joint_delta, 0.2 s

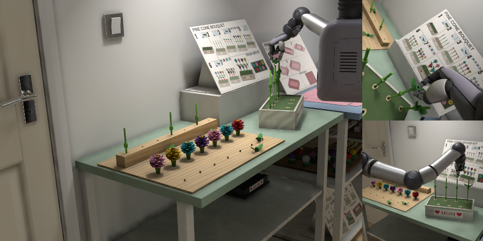R joints 147 108 63 76 -94 -81 -29, 358 -593 1005, 0 2 -100, 100 -3 -1, 0, tips 13 32 104, 13 50 105, 6 37 53, -8 36 47. Torso joints 768. Base. Camera -15 1337 1311, 37 -89 -27, -93 -38 -5

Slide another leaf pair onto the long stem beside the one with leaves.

R498502490497504511496500t501507498i501493498m500500500r500500500 B500500500
